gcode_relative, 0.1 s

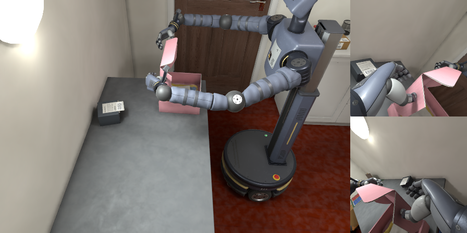R 698 -152 1059, -20 88 -43, 97 23 3, 44, tips 15 17 124, 21 76 125, 4 76 125, -13 76 122, -27 79 109. L 712 160 1058, -28 -86 -43, -95 32 -2, 44, tips 15 -17 124, 21 -76 126, 4 -76 125, -13 -77 122, -28 -78 110. Base. Camera 581 1270 1879, 3 -71 -70, -100 -5 1

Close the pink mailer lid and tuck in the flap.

T1 G91 G1 X-1.8 Y2.3 Z-0.3 A0.0 B0.0 C0.0 S43.6
T2 G91 G1 X-1.0 Y-2.3 Z0.3
